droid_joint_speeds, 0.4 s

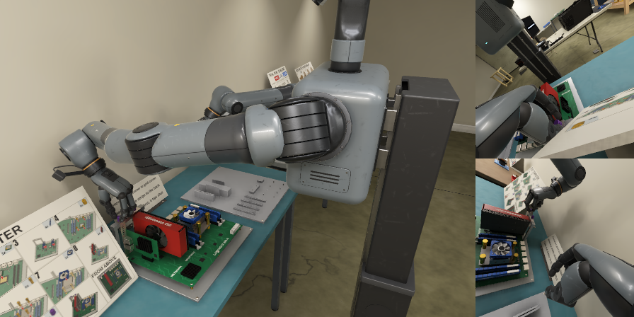R joints 27 71 -39 124 63 -52 12, 533 -185 209, 0 0 -100, 74 67 0, 7, tips 16 30 124, 25 63 125, 6 44 74, -13 40 67. L joints 73 25 -69 41 104 -108 -138, 595 163 154, 0 0 -100, 98 19 0, 11, tips 18 -33 124, 25 -60 125, 6 -61 125, -13 -42 57. Torso joints 778. Base. Camera -33 741 702, 37 -83 -43, -91 -41 0

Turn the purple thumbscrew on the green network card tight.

[-0.01, 0.00, 0.00, 0.00, 0.00, 0.01, -0.01, 0.92, 0.000, 0.000, 0.000, 0.000, 0.000, 0.000, 0.000, 0.000, 0.000, 0.000, 0.000, 0.000, -0.38, 0.70, 0.30, 0.91, 0.35, 0.90, 1.73, 0.80, 0.000, 0.003, 0.000, 0.001, -0.005, 0.000, 0.000, -0.003, -0.001, 0.001, 0.003, 0.016, 0.002, 0.000, 0.000, -0.002]
